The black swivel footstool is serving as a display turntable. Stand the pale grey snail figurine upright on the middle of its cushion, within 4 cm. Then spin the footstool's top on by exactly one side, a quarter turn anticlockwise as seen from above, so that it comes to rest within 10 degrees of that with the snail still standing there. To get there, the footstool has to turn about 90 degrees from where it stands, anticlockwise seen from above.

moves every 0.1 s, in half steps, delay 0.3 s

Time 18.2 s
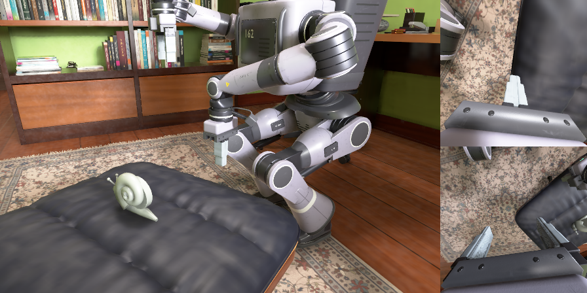C521 R456521496500600500541500409094e456479567 L499588443499600500440500420000e551509402

L510500397500464500500
L510500397498464499500
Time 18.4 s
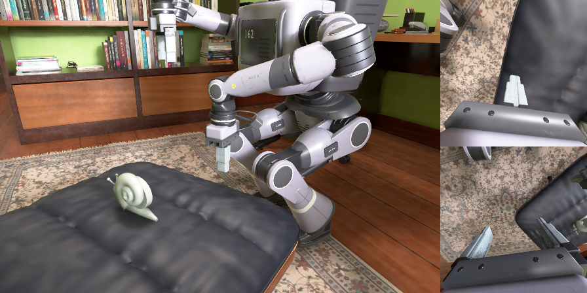C521 R456520496500600500541500409094e456479567 L500587429500600500455500411000e562507399

L509500396498464499500e527492496
L509500396500462500500e520488497
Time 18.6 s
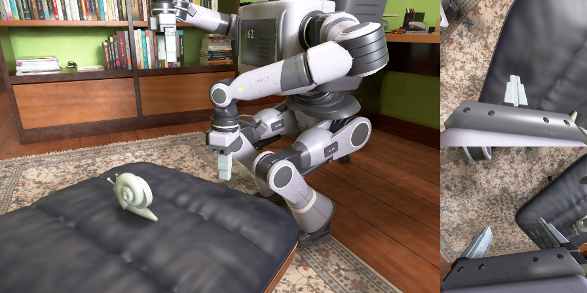C521 R456520496500600500541500409094e456479567 L501588421500600501465501406000e564507398

L509498396499462502500
L510500397499464502500
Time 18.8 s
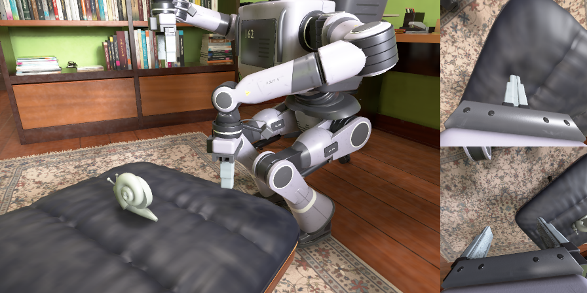C521 R456520496500600500541500409094e456479567 L502588410500600500478500403000e568507398

L510500397500464500500
L509504398500464500500
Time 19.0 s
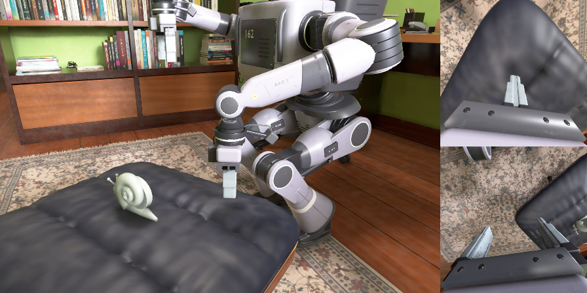C521 R456521496500600500541500409094e456479567 L503588398500600501492501400000e570506397

L507512406498466499500
L505530437497478501500
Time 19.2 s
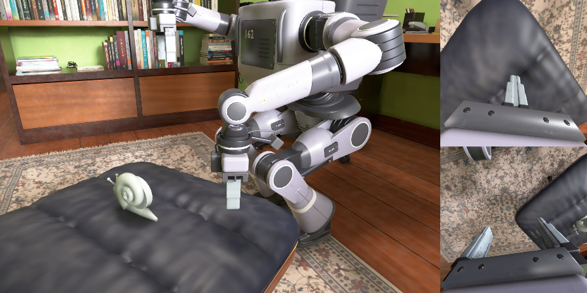C521 R456520496500600500541500409094e456479567 L504588384500600501509501400000e571506397

L502540467497488501500
L502530488
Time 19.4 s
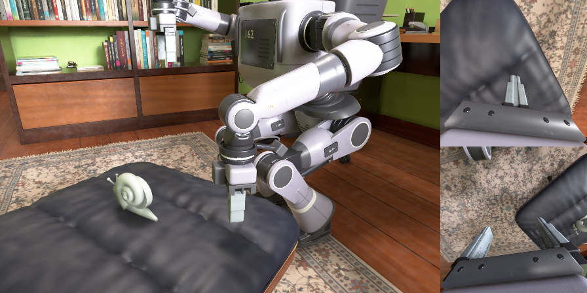C521 R456520496500600500541500409094e456479567 L505589374500600501522501402000e569508398

hold
hold
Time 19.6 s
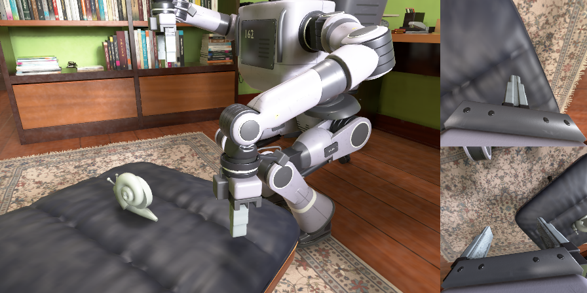C521 R456520496500600500541500409094e456479567 L506592370500600500526500403000e567509398

L500500500
L500502500
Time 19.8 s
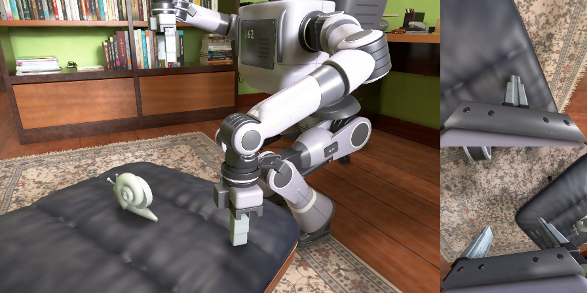C521 R456520496500600500541500409094e456479567 L506595369500600500527500404000e566510398

L500510500
L500520500
L500526500
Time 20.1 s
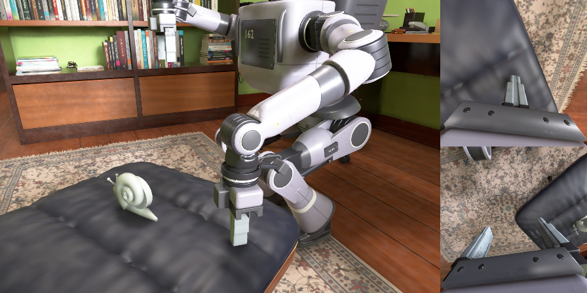C521 R456521496500600500541500409094e456479567 L506595369500600499527500404000e566510398

L501530503
L507532517501498498500
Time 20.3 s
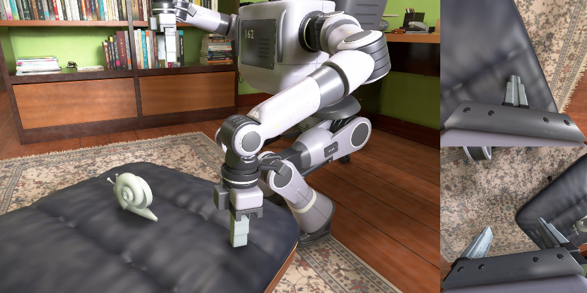C521 R456520496500600500541500409094e456479567 L506595369500600499527500404000e566511398

L513530539502494496500
L523530567505492496500
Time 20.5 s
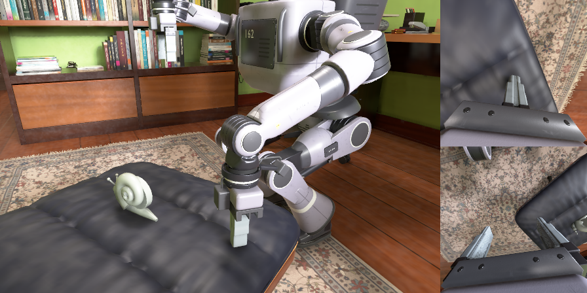C521 R456520496500600499541499409094e456479567 L506595369499600499527500404000e566511398

L527530589505492496500
L524530606506490494500
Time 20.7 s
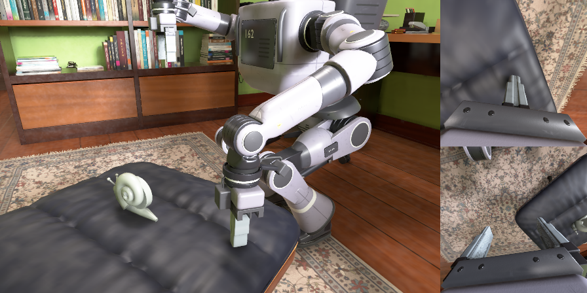C521 R456521496500600500541500409094e456479567 L506595370498600498529499404000e567511398

L518530614508488493500
L498502495500498500510
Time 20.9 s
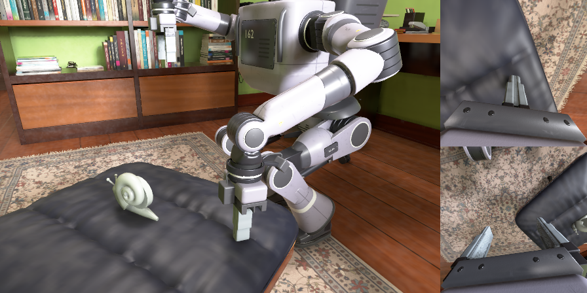C521 R456521496500600500541500409094e456479567 L508596376497600497533498406000e571510398

R499502497 L498502495499498502505
L498502495500500500500
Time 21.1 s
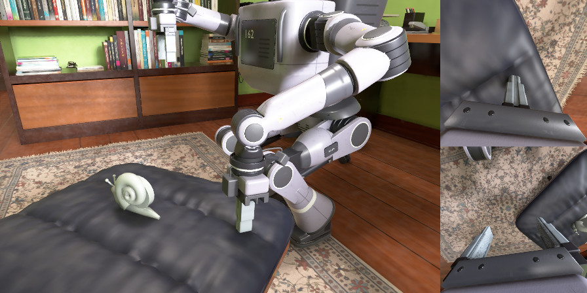C521 R456520496500600499541500409094e456479567 L509596381498600497534498406000e574509397

hold
hold
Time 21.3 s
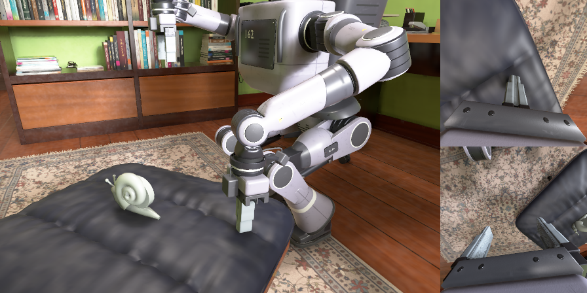C521 R456521496500600500541500409094e456479567 L509596380497600496535497406000e574509397

L500512500
L500520500
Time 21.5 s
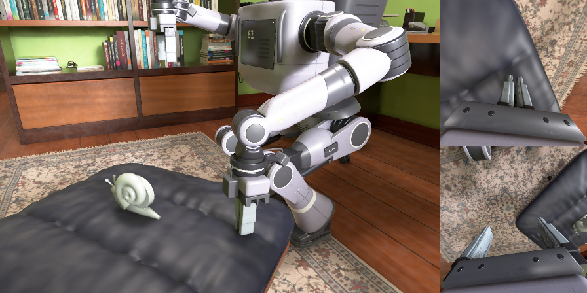C521 R456521496500600500541500409094e456479567 L509596380498600497535498406000e574509397

L500522500
hold
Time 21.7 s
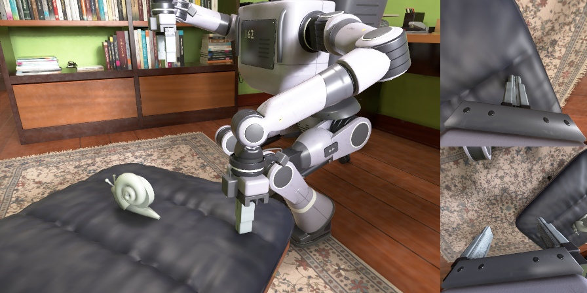C521 R456520496500600500541500409094e456479567 L509596380498600497535498406000e574509397

hold
hold
